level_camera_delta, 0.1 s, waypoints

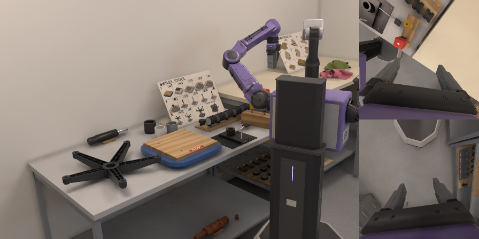R 904 688 1972, 0 100 0, -58 0 82, 70. L 505 542 2350, 0 100 1, 40 0 92, 94. Base. Camera 1600, -2 34 94, 100 6 0

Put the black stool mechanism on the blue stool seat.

R500500502500499500500 L501501502500500500500 B500500529
